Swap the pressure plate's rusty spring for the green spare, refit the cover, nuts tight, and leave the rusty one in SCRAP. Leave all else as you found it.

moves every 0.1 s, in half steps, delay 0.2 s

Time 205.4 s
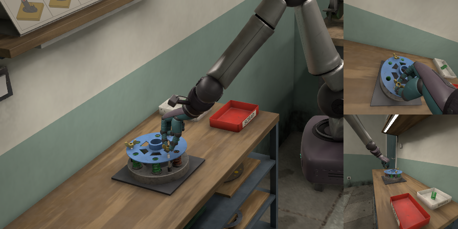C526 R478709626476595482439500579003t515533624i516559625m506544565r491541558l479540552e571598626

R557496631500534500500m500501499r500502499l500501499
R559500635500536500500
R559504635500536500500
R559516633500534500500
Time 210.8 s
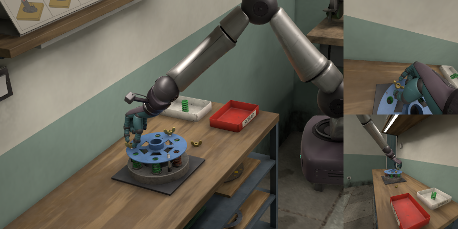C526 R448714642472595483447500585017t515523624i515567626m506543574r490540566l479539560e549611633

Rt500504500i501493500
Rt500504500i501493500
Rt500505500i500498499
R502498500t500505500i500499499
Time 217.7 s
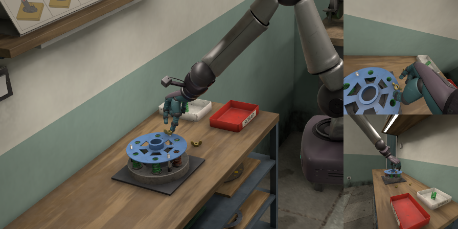C526 R478710659472595488460500592023t515520624i515573626m507544574r490541566l479539559e568599631

Rt499504500i500494500
R502506500t499505500i500494500
Rt500505500i501494500
Rt500505500i501494500
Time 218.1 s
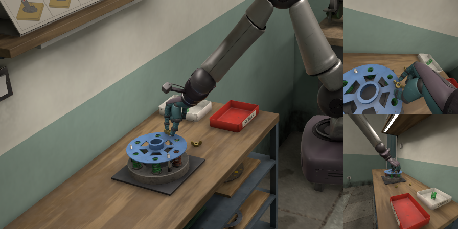C526 R478715659472595488460500592014t515525625i515565626m507544574r490541566l479539559e565601631

Rt500505500i501494500
Rt500505500
Rt500503499i500495498
Rt501508497i501491496m500500498r500500498l500500499
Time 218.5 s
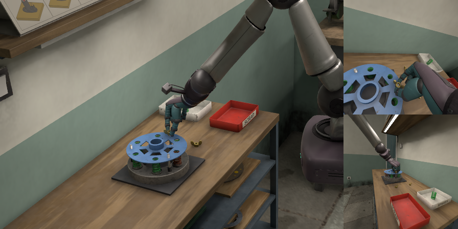C526 R478715659472595488460500592006t515530625i516559626m507544574r490541566l479539559e564601631

Rt501513496i502487495m500500497r500500497l500500497
Rt501513496i502487495m500500497l501500497
Rm500500497r500500497
Rm500500497r500500497l501501498
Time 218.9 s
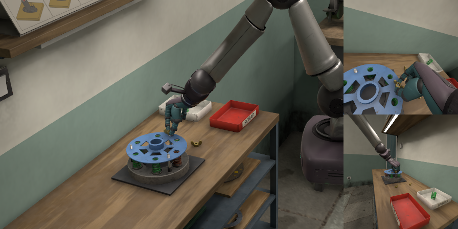C526 R478715659472595488460500592004t515531624i516557625m507544573r490541564l479539558e564601631

Rm500500497l500500498
R502492500m500500497r500500497l500500498
R502486500m500500497l500500498
R502476500m500500497r500500497l500501498
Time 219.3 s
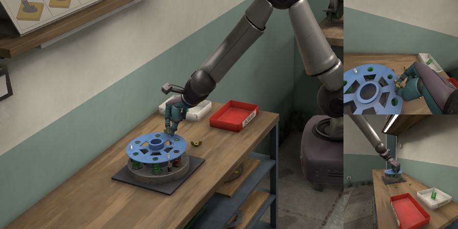C526 R478715659472595488460500592004t515532624i516557625m507544569r490541561l479540555e564601631

R504468504
R506462521500504500500m500500497r499501498l500501498
R512462543500510500500
R518470576500516500500
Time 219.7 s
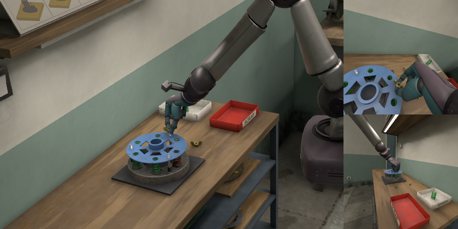C526 R478712659472595488461500592004t515532624i516557625m507544566r491540558l479540552e566600631

R524486600500522500500m500501499r500501499l500501499
R527508615500526500500
R529532615500526500500
R524564594500522500500e444528517
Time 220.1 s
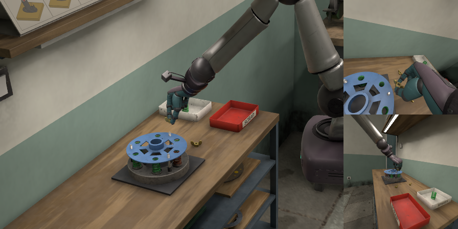C526 R480708668472595490467500594004t515532624i516557625m507544563r490541557l478541551e570599633

R520592572500516500500e423540508
R513614541
R508622521
R505612506
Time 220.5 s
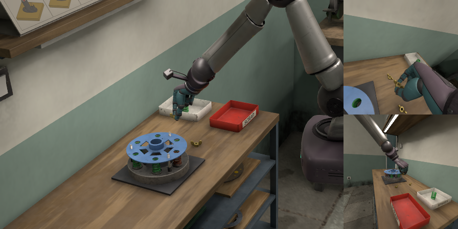C526 R484715683471595493478500598004t515532624i516557625m507545563r490542556l478542551e563602637

R504596502
R502568500
R502542502
R502522500
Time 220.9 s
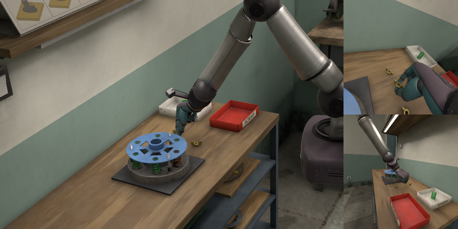C526 R484734686471595494480500598004t515532624i516557625m507545563r490542556l478542551e548613637

hold
hold
hold
hold
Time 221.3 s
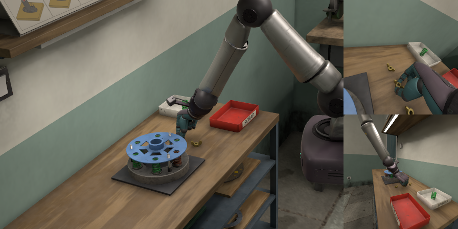C526 R484738686470595494480500598004t515532624i516557625m507545563r490542556l478542551e546614637

R502500500t500509497i502490497r500501500
R502496500t500503499i501497499
R502488500t500499500i500501500r500499500
R502474500t500497500i499503500r500499500
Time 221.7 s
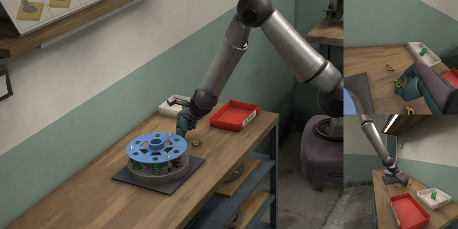C526 R485738686470595494480500598004t516532624i516558625m507545563r490542556l478542551e546614638

R502450500t500495500i499505500
R502432500t500488500i499514499m500498503r500500503l501498502
R502440498t500492500i500512500m500499504r500499503l501498505
Rt500496500i500508500m499499508r500499507
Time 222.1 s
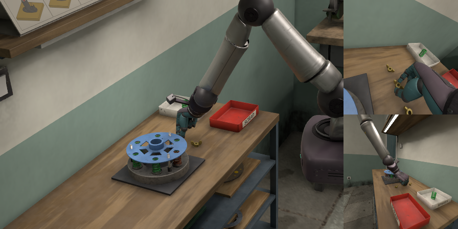C526 R485735686471595494480500598009t515529624i516561625m507545563r490542556l478542550e547613636

Ri500502500m499499507l500499503
Rm500500506l500499504
Rm500500502r500500502l500500504
Rm500501502r500500502
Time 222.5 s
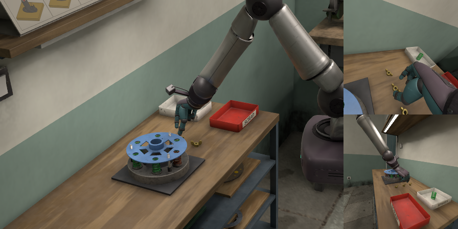C526 R485728686471595494480500598022t515521624i515572625m506543571r490540563l479540555e552609634

Rl500500501
Rt500497501i500505501m500500505
Rt499487502i501514502m499505523
Rt500475501i503524501m498528544r500500501
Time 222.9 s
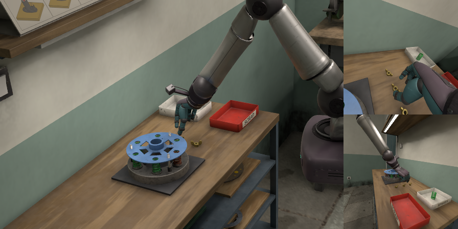C526 R485728686471595494480500598022t515521624i515573625m506544574r490540565l478539559e552608634

Rt500473498i505526498m499552544
Rt500480497i506518497m500552526l501500501
Ri506509498m502536507
Rm502517500
